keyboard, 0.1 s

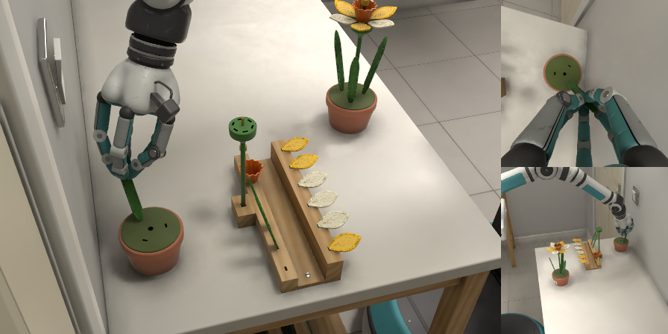R -169 555 603, -27 89 -37, -85 -4 52, 1, tips 0 -7 146, 12 -4 145, 6 9 147, -5 5 147, -10 -4 144. Base. Camera 704, 0 68 74, 100 0 0

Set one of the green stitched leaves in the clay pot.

> x1 thumb 0 -3 2 index 3 -1 2 middle 2 4 2 ring -3 3 2 little -3 -1 2
